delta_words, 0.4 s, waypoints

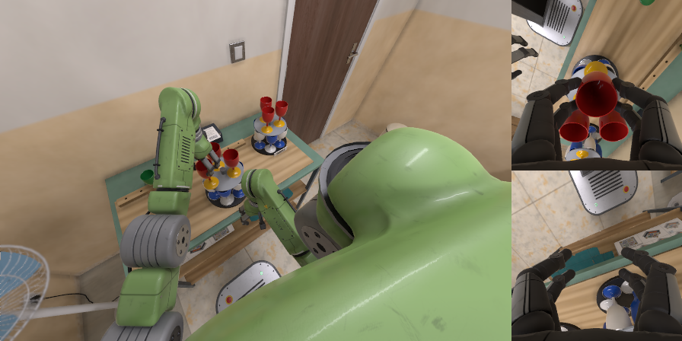R 5 658 239, 0 100 0, -97 0 -22, 72, tips 18 -44 146, 18 44 147, -18 43 147, -18 -44 147. L -187 504 368, -1 100 -1, -89 0 45, 41, tips 19 28 146, 18 -29 146, -18 -29 146, -18 28 145. Base. Camera 1613, 0 82 57, 100 0 0

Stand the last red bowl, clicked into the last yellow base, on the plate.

R right 0 tipaway 0 open 1t500500500i500500500m500500500r500500499 L right 19 down 4 away 23 tipaway 1 ccw 2 close 14t499487497i500518495m500519495r500482495 B500499500
